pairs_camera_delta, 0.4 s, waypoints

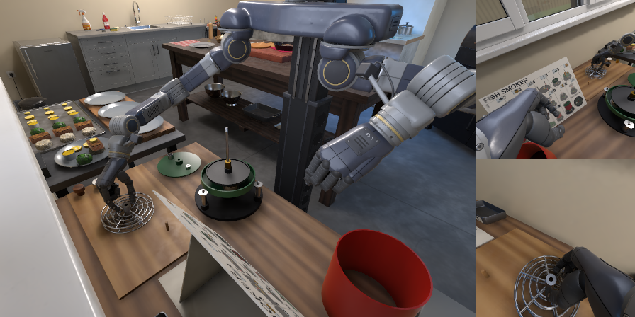R -344 135 745, 32 90 31, -61 44 -65, 20, tips 15 22 124, 15 70 125, 6 43 74, -10 40 66, -21 39 59. L 155 37 483, -19 58 79, 86 -29 41, 9, tips 15 -30 124, 15 -64 126, 6 -44 74, -10 -40 66, -21 -39 60. Base. Camera 582, 0 -83 -56

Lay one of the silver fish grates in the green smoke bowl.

R: position x=+2 y=+8 z=+3 rotation rx=+0.1 ry=-0.3 rz=-0.2 grip=-8 thumb thumb_x=+0 thumb_y=+5 thumb_z=+1 index index_x=+0 index_y=-8 index_z=+0 middle middle_x=-1 middle_y=+0 middle_z=+0 ring ring_x=+0 ring_y=+0 ring_z=+0 little little_x=+0 little_y=+0 little_z=+0 | L: position x=+0 y=+0 z=+0 thumb thumb_x=+0 thumb_y=+0 thumb_z=+0 index index_x=+0 index_y=+0 index_z=+0 middle middle_x=+0 middle_y=+1 middle_z=+0 ring ring_x=+0 ring_y=-1 ring_z=-1 little little_x=+0 little_y=+0 little_z=-1 | base forward=-1 left=-1 turn_left=+0.0
